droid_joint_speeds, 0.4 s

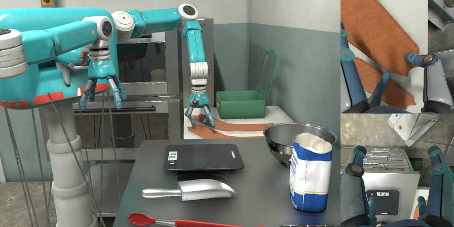R joints 82 18 -67 112 85 -98 18, 290 15 220, 0 0 -100, 0 100 0, 126, tips 0 -73 123, 72 0 123, 0 72 123, -72 0 123. L joints 42 95 -85 120 -108 47 -62, 272 468 33, 0 -1 -100, -23 -97 1, 41, tips 0 28 123, 97 0 108, 0 -27 123, -96 0 109. Torso joints 562. Base. Camera 1098 -490 460, -69 66 -29, 70 71 -4

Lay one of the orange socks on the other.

[0.00, 0.00, 0.00, -0.01, 0.00, 0.00, 0.00, 0.00, 0.000, 0.000, 0.000, 0.000, 0.000, 0.000, 0.000, 0.000, 0.000, 0.000, 0.000, 0.000, -0.07, -0.11, -0.03, -0.11, -0.09, -0.07, 0.03, 0.67, 0.000, 0.000, 0.000, 0.000, 0.000, 0.000, 0.000, 0.000, 0.000, 0.000, 0.000, 0.000, 0.000, 0.000, 0.000, 0.000]
